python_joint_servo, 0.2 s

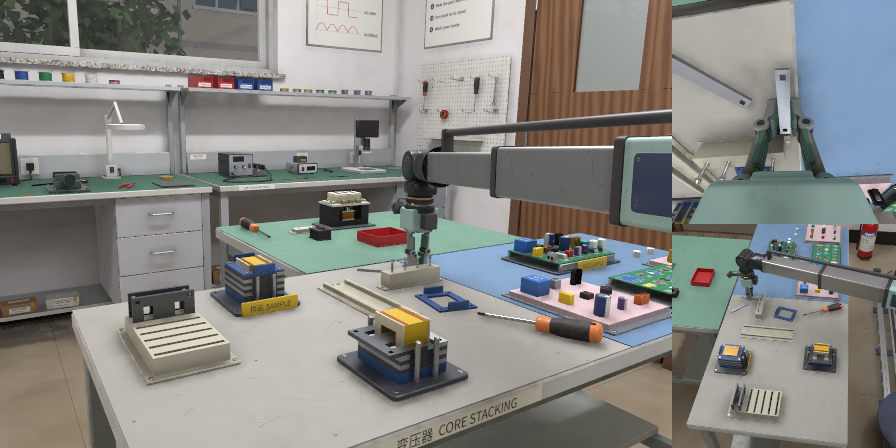R joints 18 87 249 249 0 -86 -13, 959 -298 15, 0 0 -100, -8 -100 0, 15. Torso joints 611. Base. Camera 25 510 343, 83 -52 -19, -53 -85 2
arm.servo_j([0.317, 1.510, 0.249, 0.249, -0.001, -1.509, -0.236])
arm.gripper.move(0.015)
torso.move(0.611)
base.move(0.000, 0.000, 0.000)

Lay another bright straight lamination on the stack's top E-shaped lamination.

arm.servo_j([0.317, 1.510, 0.249, 0.249, -0.001, -1.509, -0.234])
arm.gripper.move(0.009)
